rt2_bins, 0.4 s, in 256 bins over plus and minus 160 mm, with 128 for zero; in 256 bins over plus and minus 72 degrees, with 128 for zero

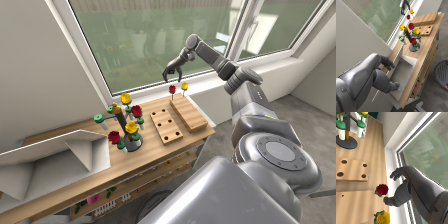R 547 -431 219, -1 0 -100, 64 77 0, 62, tips 15 8 124, 24 85 126, 6 85 125, -10 41 66, -22 39 60. L 313 297 402, 0 0 -100, -71 71 0, 46, tips 15 -16 124, 24 -77 125, 6 -78 125, -10 -40 66, -21 -39 59. Base. Head -35 47. Camera 58 -47 589, 56 -40 -73, -58 -82 0

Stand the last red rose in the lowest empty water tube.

0 128 128 118 128 128 128 90 128 128 128 128 128 128 128 128 128 128 128 128 128 128 128 128 128 128 128 128 128 131 128 128 128 128 128 128 128 128 128 128 128 128 128 128 128 128 128 128 128 128
